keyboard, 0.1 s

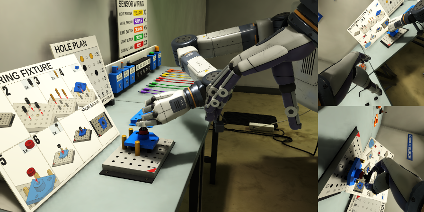R -43 313 764, -73 46 51, -58 -1 -81, 17, tips 16 24 124, 15 68 125, 7 45 62, -10 43 56, -22 41 51. L 143 163 417, 0 100 0, 91 0 -43, 96, tips 15 12 123, 21 -106 124, 4 -106 125, -13 -107 122, -28 -104 102. Base. Camera 415, 0 33 94, 100 1 0

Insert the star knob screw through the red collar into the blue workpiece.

R> x15 thumb -1 -14 4 index -2 13 4
